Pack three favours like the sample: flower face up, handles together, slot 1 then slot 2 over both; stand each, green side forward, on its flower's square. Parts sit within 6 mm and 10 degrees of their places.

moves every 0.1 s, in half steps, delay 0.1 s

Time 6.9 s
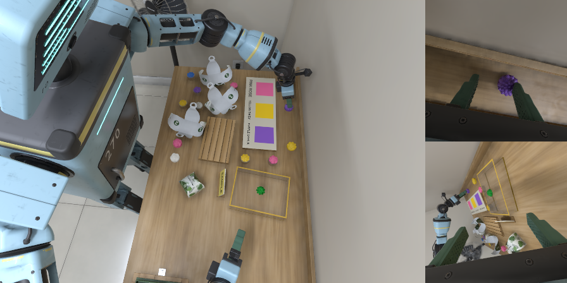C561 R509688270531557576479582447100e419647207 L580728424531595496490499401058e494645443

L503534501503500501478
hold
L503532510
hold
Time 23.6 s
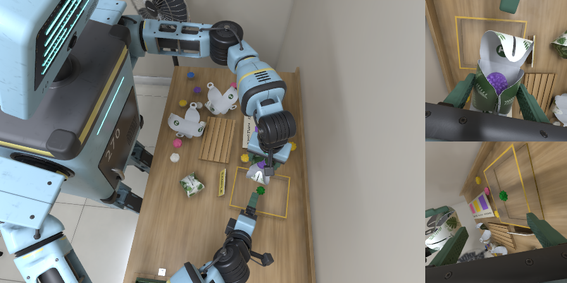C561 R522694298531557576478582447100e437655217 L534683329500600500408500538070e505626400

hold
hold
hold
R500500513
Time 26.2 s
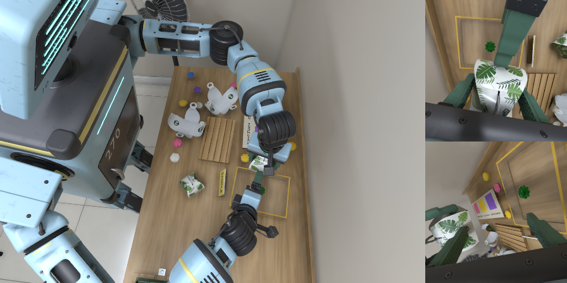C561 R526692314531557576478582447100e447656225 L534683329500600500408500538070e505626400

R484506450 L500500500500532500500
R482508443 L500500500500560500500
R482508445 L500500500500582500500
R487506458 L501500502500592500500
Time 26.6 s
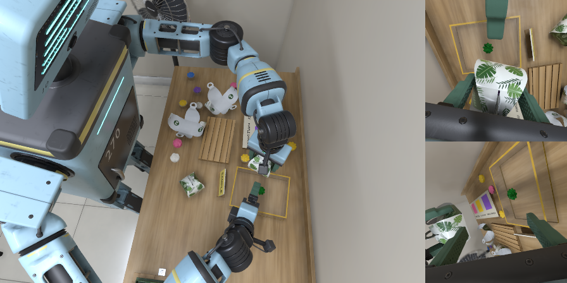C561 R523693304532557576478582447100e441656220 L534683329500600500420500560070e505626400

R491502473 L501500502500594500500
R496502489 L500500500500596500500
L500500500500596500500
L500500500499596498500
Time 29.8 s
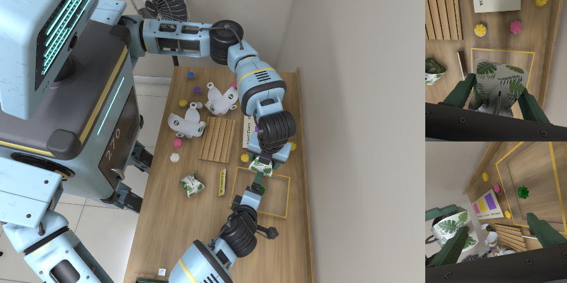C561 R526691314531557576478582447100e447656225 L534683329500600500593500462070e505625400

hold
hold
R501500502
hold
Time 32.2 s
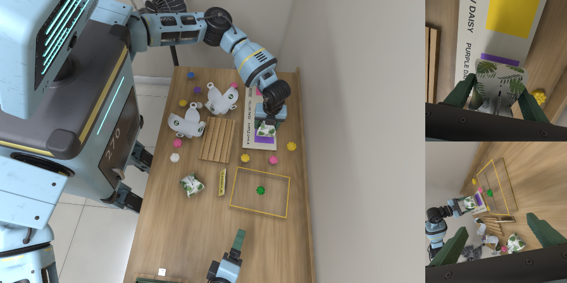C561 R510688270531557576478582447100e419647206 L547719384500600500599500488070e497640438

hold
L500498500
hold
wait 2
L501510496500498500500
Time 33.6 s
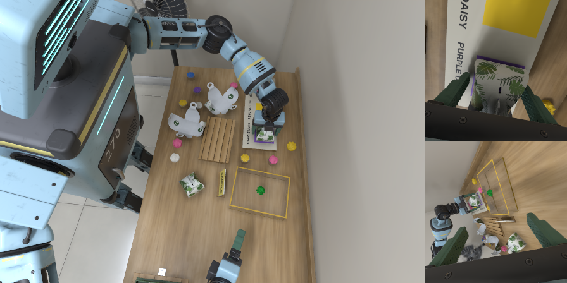C561 R510688270531557576478582447100e419647206 L547728382500600500600500490086e497645434

hold
hold
L500480500
L500456500
L502428499500504500500
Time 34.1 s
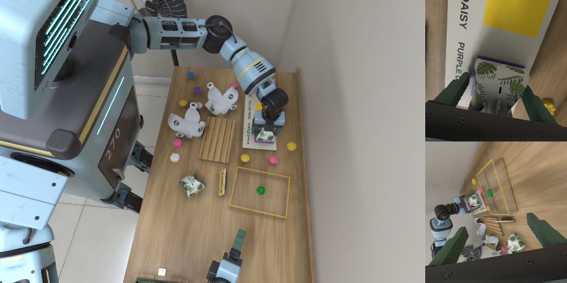C561 R510688270531557576478582447100e419647206 L547727382500600500599500490086e497645435

L504414499502512499497
L511422494504528499500
L520442490508548498500
L532466483510570497496
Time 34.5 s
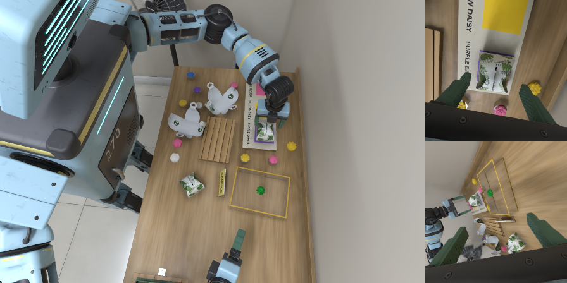C561 R510688270532557576478582447100e419647206 L548711382501600501598500480083e498637437

L541482478511586494491e518480457
L545492475512594492500
L546492475509596489495
L546498475506596487500
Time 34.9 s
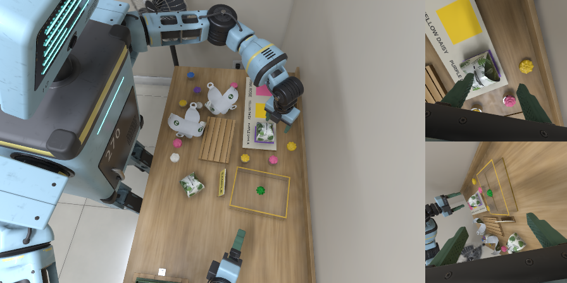C561 R510688270531557576478582447100e419647206 L557705377507600507569500427074e502633429

L545502475506592486496
L538518475503576484500
L533536479501556485495
L528558483500536485500
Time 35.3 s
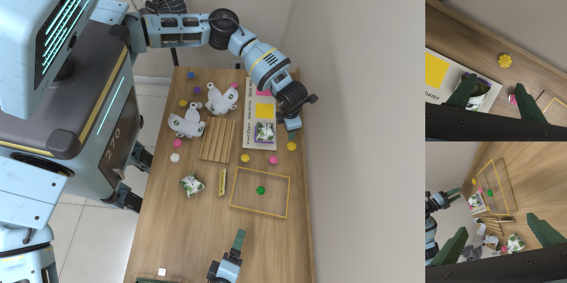C561 R510688270531557576478582447100e419647206 L566706372520598502510500400065e503634424

L521570487500518487500
L513562494499506490500
L509542495499502492500
L504520499
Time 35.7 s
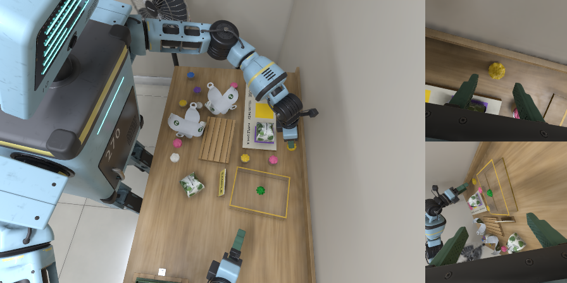C561 R510688270531557576478582447100e419647206 L570720369529596498492500400060e502641420

L499506498499498498497
L500500500500498500497
L500500500500500500500
L500500500
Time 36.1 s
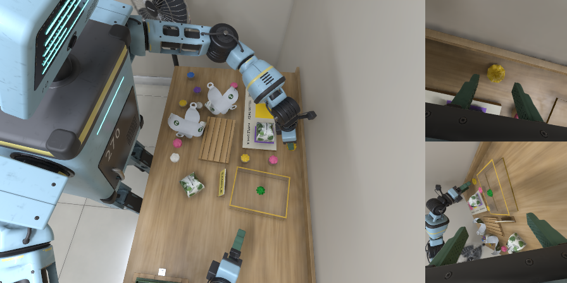C561 R510688270532557576478582447100e419647206 L571722369531595498493500400057e502642419

hold
hold
hold
L506520500
L514538498
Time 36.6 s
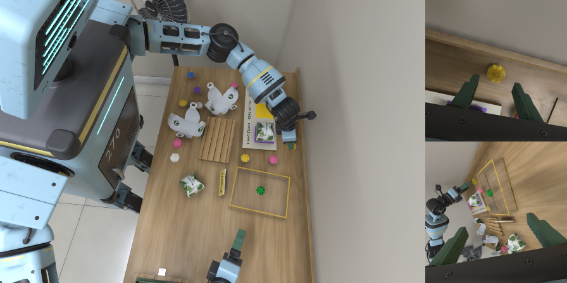C561 R510688270531557576478582447100e419647206 L571722369531595498492500400057e502642420

L514546498
L514540498
L510528499
L506516498
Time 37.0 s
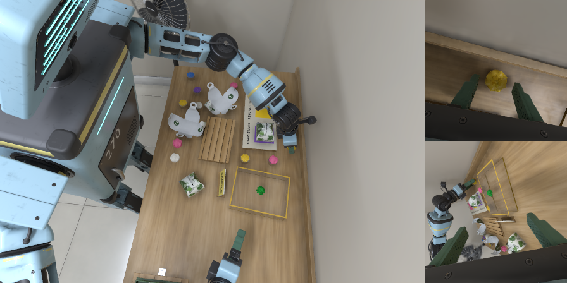C561 R510688270531557576478582447100e419647206 L574731369531595498492500400057e501648413

L503506501
hold
hold
L500500500500500500479
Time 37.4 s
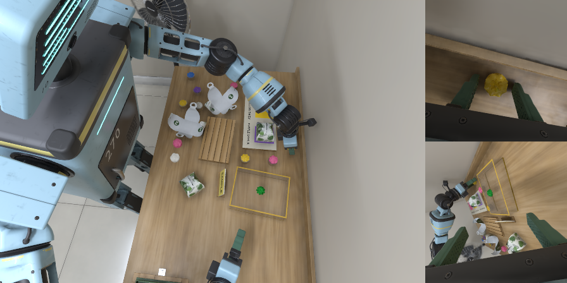C561 R510688270531557576478582447100e419647206 L575733368531595498492500400057e501649411

hold
hold
hold
hold
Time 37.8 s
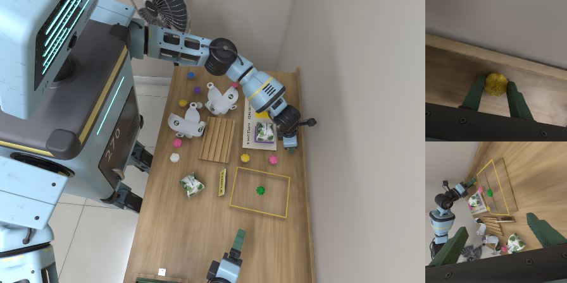C561 R510688270531557576478582447100e419647206 L575733368531595498492500400037e501649411

hold
L500484500
L500466500
L503438501
L500418500
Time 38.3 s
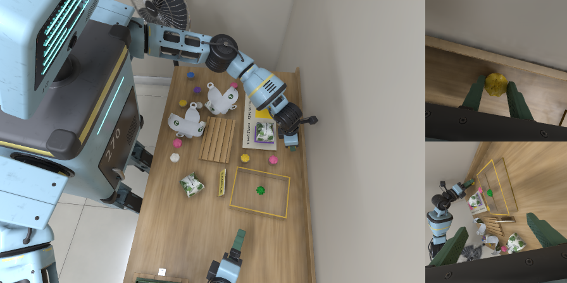C561 R510688270531557576478582447100e419647206 L575728368531595498492500400037e501647413

L500404500
L498410501
L500432500
L500456500
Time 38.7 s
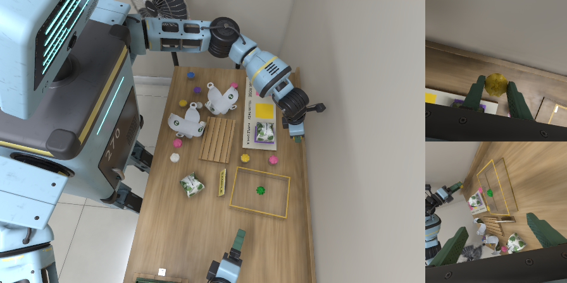C561 R510688270531557576478582447100e419647206 L575709368531595498492500400037e503637420

L501480502
hold
L500500500
hold
B499501500
B491505500
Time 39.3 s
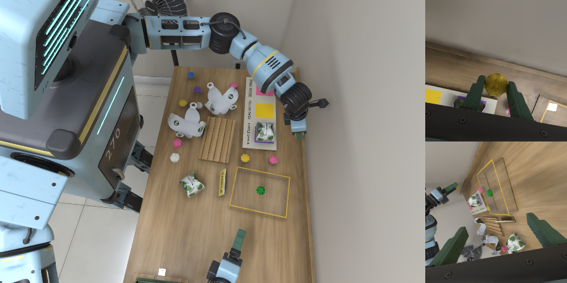C561 R510688270531557576478582447100e419647206 L575705369531595498492500400037e503634421

B480511500
B472515500
B473514500
B484508500
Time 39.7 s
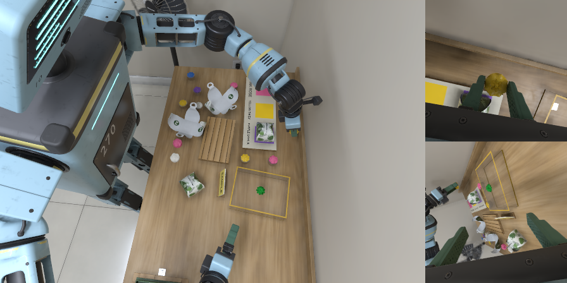C561 R504688275531557576478582447100e412647212 L569705373531595498492500400037e497634426

hold
hold
hold
hold
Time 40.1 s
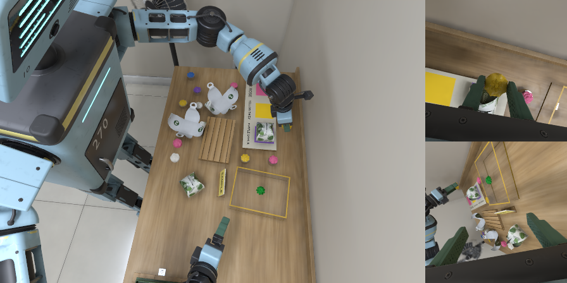C561 R500688278532557576478582447100e408647214 L565705376531595498492500400037e493634429

hold
hold
hold
hold
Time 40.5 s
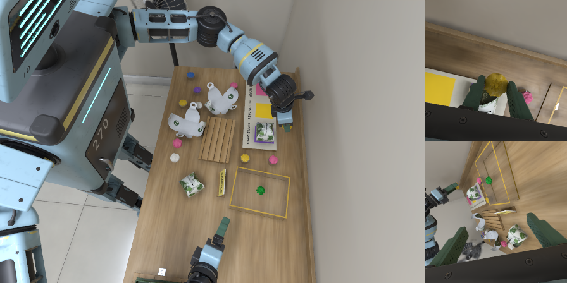C561 R500688278532557576478582447100e409647214 L565704377531595498492500400037e493634429

hold
L483500505500484500500
L463502510500466500500
L442502514500446500500e495502529
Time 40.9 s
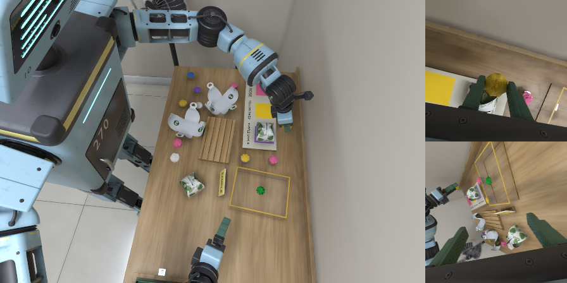C561 R500688278531557576478582447100e409647214 L564705377531595499497500400037e493634430

L424500520500430500500e493504530
L411502522500420500500
L404502522500412500500
L396506523501408502500
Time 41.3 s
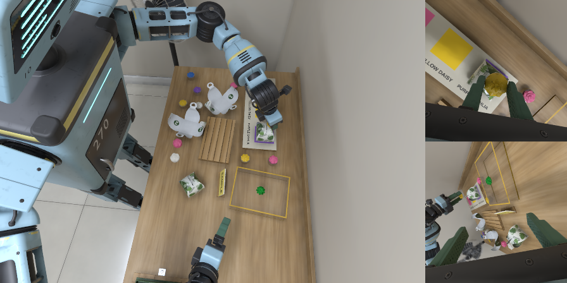C561 R500688278532557576478582447100e409647214 L548705381528595513544500410037e492634436

L394504523501406502500
L392502524499404503500
L392504522499404503500
L391504520501406502500
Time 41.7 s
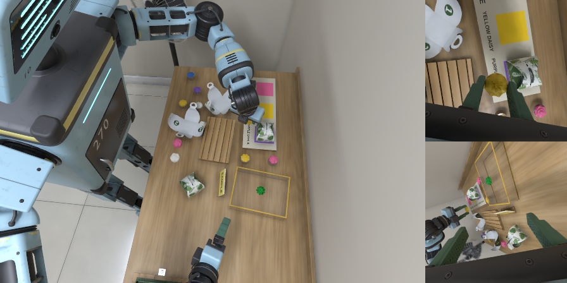C561 R500688278531557576478582447100e409647214 L525706385513595528591499459037e490637440

L390504518501404502500
L390504516501404502500
L390504516501404502500
L391504514499404503500e472520549
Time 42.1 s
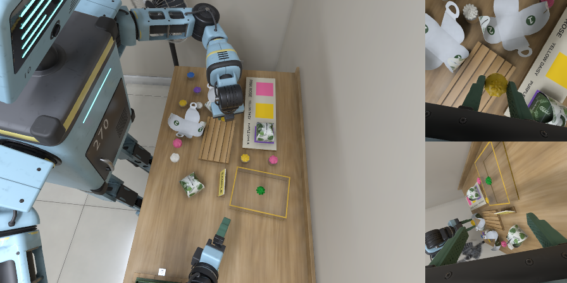C561 R500688278531557576478582447100e409647214 L502706389492595529596499528037e486642447

L393504513499406503500e465516555
L402510510501410502500e461518555
L416518508501418502500e460518551
L443518506499444503500
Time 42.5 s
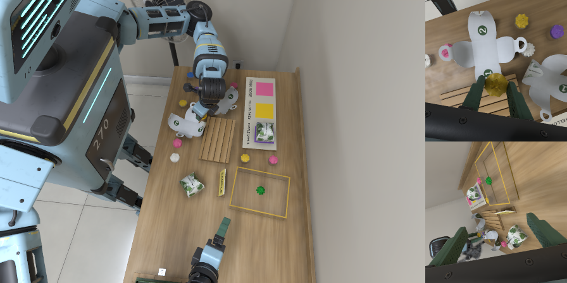C561 R500688278532557576478582447100e409647214 L479707392475595517556500583037e479647458

L475508502501474502500
L497500499500494500500
hold
hold
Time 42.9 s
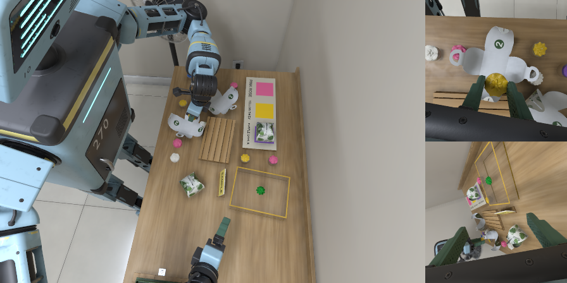C561 R500688278531557576478582447100e409647214 L472710393471595510532500595037e475648463

L500500500
L498504501
L496514499
L492526501
L485546500500498500500
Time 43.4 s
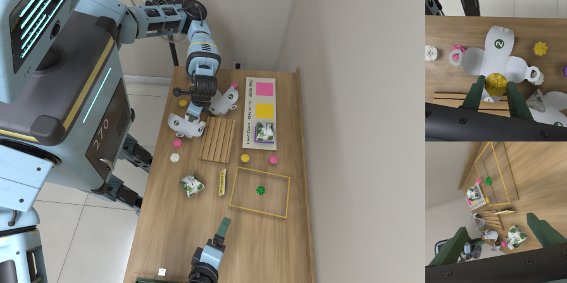C561 R500688278531557576478582447100e409647214 L472711393471595510533500594037e475649463

L479562500
L477566501500498500500
L480562502
L484552503
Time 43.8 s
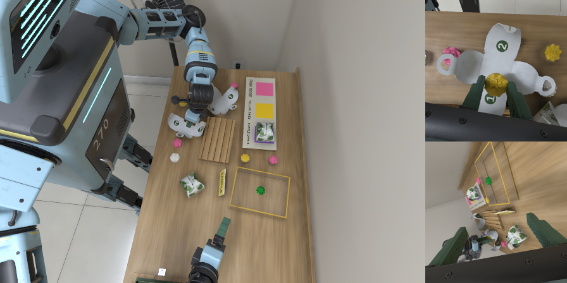C561 R500688278531557576478582447100e409647214 L468723393471595510532500595037e473655463

L489540504
L492526502
L496514501500500500506
hold
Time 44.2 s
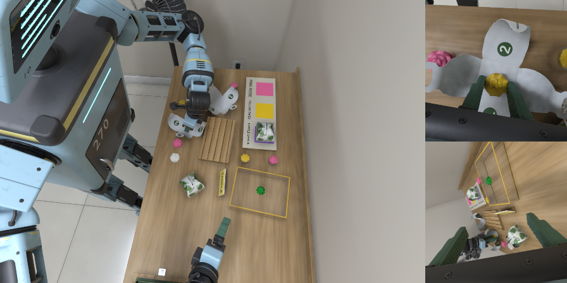C561 R500688278531557576478582447100e409647214 L465732394471595510532500595037e471659462

hold
hold
L500498500499500498500
L500490500498500492500
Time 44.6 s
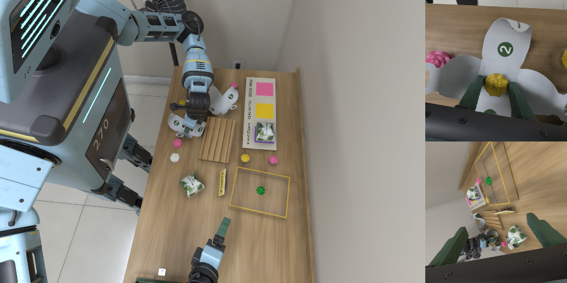C561 R500688278531557576478582447100e409647214 L465733394471595510532500595043e470659462

L500478500495500485510
L500460500491500473500
L497446499489500466513
L496438493493500466500e499478517
